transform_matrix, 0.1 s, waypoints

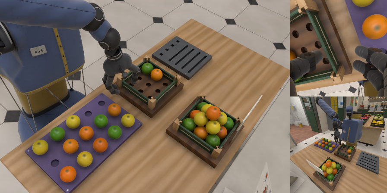R 555 121 103, 7 22 -97, -32 -92 -23, 58, tips 0 -41 176, 15 40 178, -15 40 178. Base. Camera 1122 -370 945, -43 47 -77, 67 74 8
matrix: 0.944 -0.322 0.074 0.555 -0.331 -0.918 0.219 0.121 -0.003 -0.231 -0.973 0.103; gripper: 0.058; thumb: 0.000 -0.041 0.176; index: 0.015 0.040 0.178; middle: -0.015 0.040 0.178
base: 0.000 0.000 0.000

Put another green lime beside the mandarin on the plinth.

matrix: 0.795 -0.605 0.034 0.588 -0.606 -0.795 0.034 0.004 0.007 -0.048 -0.999 0.092; gripper: 0.059
base: 0.000 0.000 -0.001
